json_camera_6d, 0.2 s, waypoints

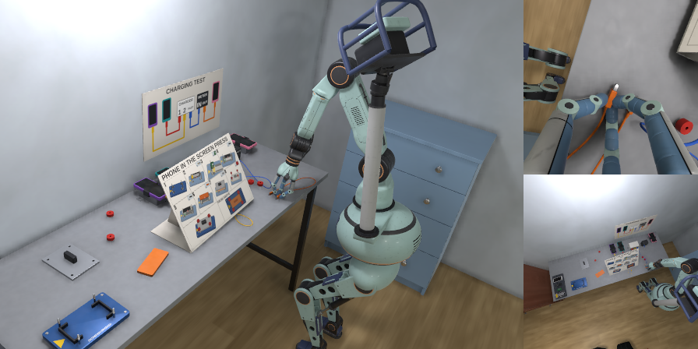R 77 86 1931, -34 88 35, -73 -47 50, 7, tips 0 -13 147, 8 6 145, -9 7 145. Base. Camera 1072, 11 -85 -51
{"arm": {"position": [0.077, 0.086, 1.931], "rotation": [-0.599, 0.085, -0.796, -0.727, -0.474, 0.497], "gripper": 0.007, "thumb": [0.000, -0.013, 0.147], "index": [0.008, 0.006, 0.145], "middle": [-0.009, 0.007, 0.145]}, "base": [0.000, 0.000, 0.000]}

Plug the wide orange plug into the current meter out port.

{"arm": {"position": [0.077, 0.084, 1.930], "rotation": [-0.602, 0.091, -0.793, -0.728, -0.472, 0.497], "gripper": 0.000, "thumb": [0.000, -0.007, 0.144], "index": [0.005, 0.003, 0.143], "middle": [-0.004, 0.003, 0.144]}, "base": [0.000, 0.000, 0.000]}
